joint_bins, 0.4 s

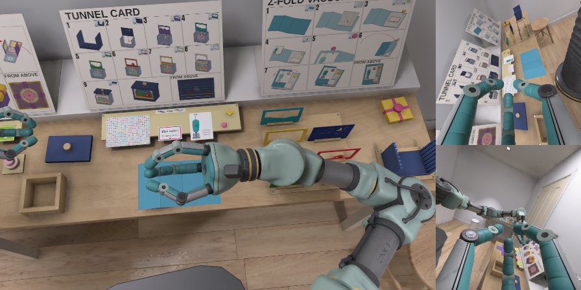R joints 54 55 -47 137 -46 21 -142, 353 -34 465, 4 98 19, 100 -2 -9, 21, tips 0 -19 147, 16 9 146, -16 9 146. L joints 67 53 -43 89 -92 96 -169, 540 221 352, 14 -82 -56, -99 -14 -4, 20, tips 0 18 147, 16 -9 146, -16 -9 146. Torso joints 413. Base. Camera 127 -97 1081, 38 -8 -92, -21 -98 0

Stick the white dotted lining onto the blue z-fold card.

150 121 80 118 213 40 141 38 128 128 128 128 128 128 128 128 128 127 128 128 128 128 128 128 37 128 128 128 128 128 128 128 128 128 129 128 128 128
